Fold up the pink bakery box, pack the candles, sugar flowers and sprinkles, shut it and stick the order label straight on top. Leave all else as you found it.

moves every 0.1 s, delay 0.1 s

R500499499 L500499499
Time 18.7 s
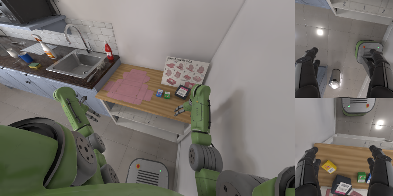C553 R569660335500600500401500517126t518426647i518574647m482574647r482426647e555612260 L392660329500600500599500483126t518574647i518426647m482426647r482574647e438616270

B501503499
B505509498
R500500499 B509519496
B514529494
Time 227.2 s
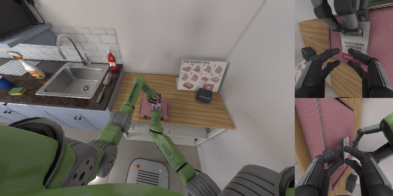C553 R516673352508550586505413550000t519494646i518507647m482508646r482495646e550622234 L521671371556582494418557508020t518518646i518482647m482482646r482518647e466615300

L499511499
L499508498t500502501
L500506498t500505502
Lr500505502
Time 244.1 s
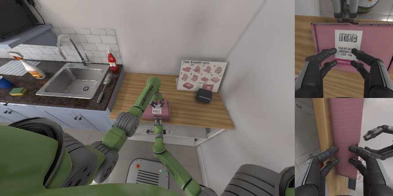C553 R520689337503531595502405531024t518480647i518520647m482520647r482480647e559637221 L520672366510600499400510502036t518526647i518474647m482474647r482526647e479608299

L498511504501500507500
L499512499
L499509489
L499505479
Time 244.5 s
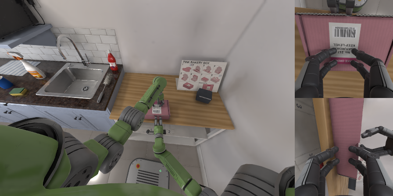C553 R520689337503531595502405531024t518480647i518520647m482520647r482480647e559637221 L519676368500600500400500502036t518526647i518474647m482475647r482527647e481608300

L498504473m500499500
L498504472
L499504472
L499504474
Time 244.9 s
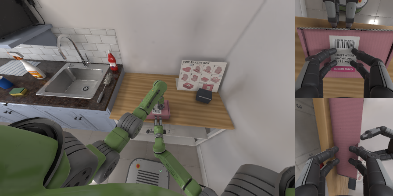C553 R520689338503531595502405531024t518480647i518520647m482520647r482480647e559637222 L519677358500600501400500502036t518526647i518474647m482475646r482525646e478612291

L498503483
L499503492m500499501r500502501
hold
Lm500498501
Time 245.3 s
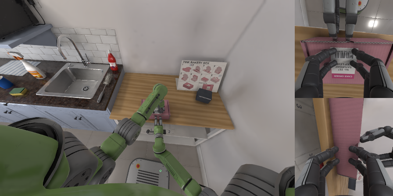C553 R520689338503531595502405531024t518480647i518520647m482520647r482480647e559637222 L519677353500600501400500502036t518526647i518474647m482475646r482525646e477613288

R500498499t500498500i500502500m500503500r500497500 L499501498t500503500i500497500m500495501r500505501
R505488492500499499500t500492500i500509500m500508500r500492500 L497492498t500506500i500494500m500490501r500510501
R511476487499499499500t500488500i500513500m500512500r500488500 L493481499499500499500i500494500m500489500r500512500
R518469489497499500500i500510500 L483476501500500493500m500494500r500506500
R522465497495500500500 L471478502499500487500m500499500r500500499
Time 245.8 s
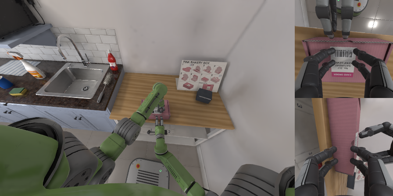C553 R523683334502532595501405532042t518471647i518529647m482528647r482472647e563632214 L517672353502600500400502502047t518532647i518469647m482466647r482534647e474612286

R525463503493500500500e494479482 L462481503499500484500m500502500e483502495
R525461506493500500500e494490490 L459483505499500483500e471505490
R526462508493500500500 L459485506500500483500r500499500
R527463507493500500500e484487493 L460485505499500483500
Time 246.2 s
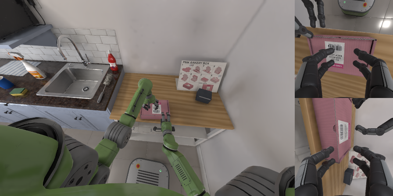C553 R534668336502541591501409541049t518468647i518532647m482532647r482468647e559625208 L503665355525597499403525502049t518532647i518468647m482467647r482533646e462614282

R528462507493500500500e483491498 L461483505499500483500e487498498
R525465506494500499500e484501503 L461484505500500484500
R515478503496500499500e490504504 L461485505500500484500
R505491501e497502502 L463485504499500485500e489498503
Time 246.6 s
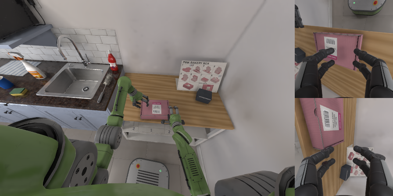C553 R545654339502549587501413549049t518468647i518532647m482532647r482468647e553624208 L487658357547588499412547502049t518532647i518468647m482467647r482533646e453613282

R500499499500500500500e500501501 L476490503499500490500e488494505
hold
L500499499500500500500
hold
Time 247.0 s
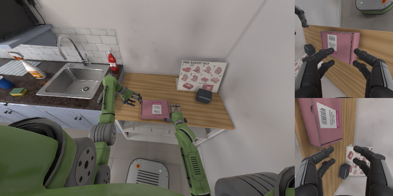C553 R546653339502550586501414550049t518468647i518532647m482532647r482468647e553624208 L479655358558582498418558502049t518532647i518468647m482467647r482533646e450612283

hold
hold
R500499499
hold
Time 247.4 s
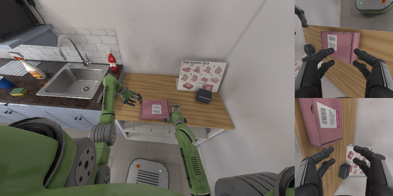C553 R546653339502550587501413550049t518468647i518532647m482532647r482468647e553624208 L479655358557582499418557502049t518532647i518468647m482467647r482533646e450612283

R500499498
hold
hold
hold
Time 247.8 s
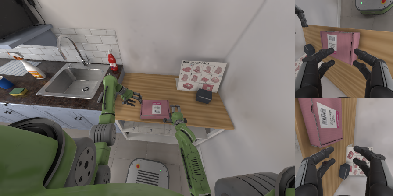C553 R546653339502550587501413550049t518468647i518532647m482532647r482468647e553624208 L479655358557582499418557502049t518532647i518468647m482467647r482533646e450612283

hold
hold
hold
hold
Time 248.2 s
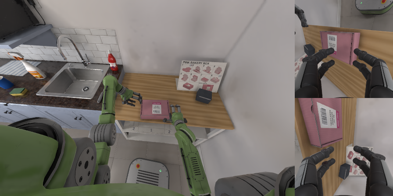C553 R546653339502550587501413550049t518468647i518532647m482532647r482468647e553624208 L479655358557582499418557502049t518532647i518468647m482467647r482533646e450612283

hold
hold
hold
hold
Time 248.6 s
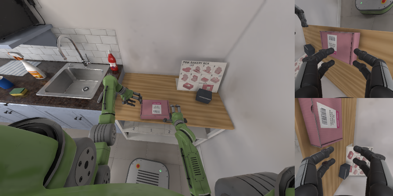C553 R546653339502550587501413550049t518468647i518532647m482532647r482468647e553624208 L479655358557582499418557502049t518532647i518468647m482467647r482533646e450612283

done
